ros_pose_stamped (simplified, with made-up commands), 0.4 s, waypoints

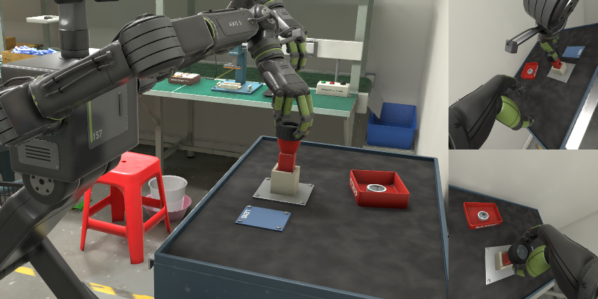R 511 32 146, 0 -1 -100, 82 -57 1, 49, tips 15 15 124, 23 80 125, 6 79 125, -10 42 56, -22 42 51. L 434 244 227, 3 -2 -100, -88 47 -4, 52, tips 15 -13 124, 24 -80 125, 6 -80 125, -10 -40 66, -21 -39 59. Base. Camera 747 -983 458, -33 88 -33, 93 36 3
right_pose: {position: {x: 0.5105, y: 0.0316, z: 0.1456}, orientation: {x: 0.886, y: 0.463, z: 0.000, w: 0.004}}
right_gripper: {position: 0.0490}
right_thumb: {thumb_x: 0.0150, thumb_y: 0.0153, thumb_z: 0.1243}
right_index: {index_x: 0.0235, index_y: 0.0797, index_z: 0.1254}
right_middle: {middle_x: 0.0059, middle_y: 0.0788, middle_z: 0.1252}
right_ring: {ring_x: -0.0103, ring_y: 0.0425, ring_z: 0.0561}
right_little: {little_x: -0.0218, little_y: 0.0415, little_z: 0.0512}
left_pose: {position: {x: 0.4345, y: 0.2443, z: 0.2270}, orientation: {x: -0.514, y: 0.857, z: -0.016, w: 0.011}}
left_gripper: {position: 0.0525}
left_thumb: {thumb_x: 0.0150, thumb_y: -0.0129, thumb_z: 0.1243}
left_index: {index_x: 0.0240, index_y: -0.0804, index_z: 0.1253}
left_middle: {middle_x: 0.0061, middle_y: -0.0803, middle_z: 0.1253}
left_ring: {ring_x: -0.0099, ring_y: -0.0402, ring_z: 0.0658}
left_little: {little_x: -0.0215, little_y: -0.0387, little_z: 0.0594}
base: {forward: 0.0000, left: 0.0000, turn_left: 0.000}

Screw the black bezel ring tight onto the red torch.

right_pose: {position: {x: 0.5096, y: 0.0315, z: 0.1465}, orientation: {x: 0.966, y: 0.257, z: -0.001, w: 0.006}}
right_gripper: {position: 0.0339}
right_thumb: {thumb_x: 0.0173, thumb_y: 0.0333, thumb_z: 0.1213}
right_index: {index_x: 0.0233, index_y: 0.0712, index_z: 0.1247}
right_middle: {middle_x: 0.0055, middle_y: 0.0705, middle_z: 0.1231}
right_ring: {ring_x: -0.0104, ring_y: 0.0426, ring_z: 0.0560}
right_little: {little_x: -0.0214, little_y: 0.0415, little_z: 0.0511}
left_pose: {position: {x: 0.4342, y: 0.2443, z: 0.2265}, orientation: {x: -0.514, y: 0.857, z: -0.015, w: 0.011}}
left_thumb: {thumb_x: 0.0143, thumb_y: -0.0127, thumb_z: 0.1243}
left_index: {index_x: 0.0240, index_y: -0.0808, index_z: 0.1251}
left_middle: {middle_x: 0.0061, middle_y: -0.0801, middle_z: 0.1252}
left_ring: {ring_x: -0.0100, ring_y: -0.0402, ring_z: 0.0657}
left_little: {little_x: -0.0207, little_y: -0.0389, little_z: 0.0586}
base: {forward: 0.0000, left: -0.0001, turn_left: 0.000}
